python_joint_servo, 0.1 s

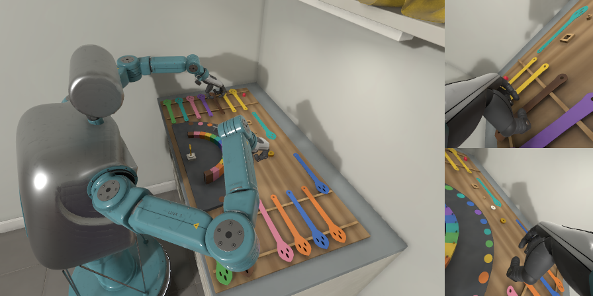R joints 125 63 -88 123 74 -80 61, 549 -252 125, 0 3 -100, 100 0 0, 13, tips 17 27 107, 17 67 108, 6 43 74. L joints 114 42 -97 68 86 -52 15, 737 285 39, 1 0 -100, -97 25 0, 13, tips 17 -27 106, 18 -66 108, 6 -43 74. Torso joints 123. Base. Camera 136 -681 719, 41 62 -67, 84 -55 1
right.servo_j([2.181, 1.107, -1.536, 2.141, 1.292, -1.398, 1.064])
right.gripper.move(0.013)
right.move_thumb(0.017, 0.027, 0.107)
right.move_index(0.017, 0.067, 0.108)
right.move_middle(0.006, 0.043, 0.074)
left.servo_j([1.992, 0.734, -1.691, 1.195, 1.496, -0.914, 0.261])
left.gripper.move(0.013)
left.move_thumb(0.017, -0.027, 0.106)
left.move_index(0.018, -0.066, 0.108)
left.move_middle(0.006, -0.043, 0.074)
torso.move(0.123)
base.move(0.000, 0.000, 0.000)

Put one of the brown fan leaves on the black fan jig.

right.servo_j([2.154, 1.172, -1.533, 2.012, 1.305, -1.337, 0.876])
left.servo_j([1.992, 0.734, -1.691, 1.194, 1.496, -0.915, 0.260])
left.move_index(0.017, -0.066, 0.108)
left.move_middle(0.006, -0.044, 0.073)
